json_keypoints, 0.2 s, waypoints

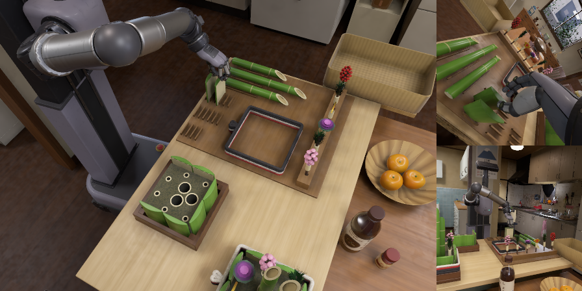R 440 85 120, 0 1 -100, 99 -14 0, 18, tips 13 24 104, 20 55 105, 6 55 105, -9 34 56. Base. Camera 720 -624 851, -22 52 -83, 94 33 -4
{"arm": {"points": [440.3, 84.0, 240.1, 421.1, 87.3, 120.1, 459.0, 82.0, 120.0], "thumb": [12.7, 23.9, 103.9], "index": [20.1, 54.7, 105.1], "middle": [5.5, 54.9, 105.2], "ring": [-8.5, 33.6, 55.6]}, "base": [0.0, 0.0, 0.000]}

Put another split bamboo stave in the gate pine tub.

{"arm": {"points": [440.2, 84.1, 235.5, 420.9, 87.3, 115.6, 458.9, 82.0, 115.5], "thumb": [12.8, 24.2, 104.0], "middle": [5.5, 54.6, 105.1], "ring": [-8.5, 33.6, 55.7]}}
